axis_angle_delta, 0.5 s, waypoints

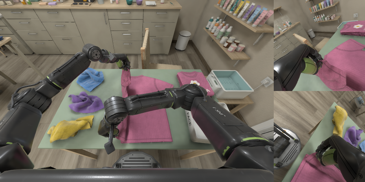R 236 98 74, -1 -34 -94, 1 94 -34, 0, tips 16 46 121, 21 59 126, 4 59 125, -12 53 122, -27 55 109. L 591 64 162, 0 -32 -95, -80 56 -19, 0, tips 16 -47 120, 21 -60 125, 4 -56 124, -12 -53 122, -28 -55 110. Base. Head 0 52. Camera 99 1 581, 61 0 -79, 0 -100 0

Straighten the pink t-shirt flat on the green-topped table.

right position: -1.3 1.2 0.7; rotation: 1.00 0.03 0.02 1.0; thumb: 0.3 2.2 -1.1; index: -0.1 -2.0 -0.8; middle: 0.0 -1.0 -0.4; ring: 0.0 0.0 0.0; little: 0.0 0.0 0.0
left position: 0.0 5.9 0.9; rotation: -0.97 -0.09 -0.23 10.3; thumb: 0.3 -2.1 -1.1; index: -0.1 1.8 -0.7; middle: 0.0 0.7 -0.3; ring: 0.0 0.0 0.0; little: 0.0 0.0 0.0
base: 0.0 0.0 0.0
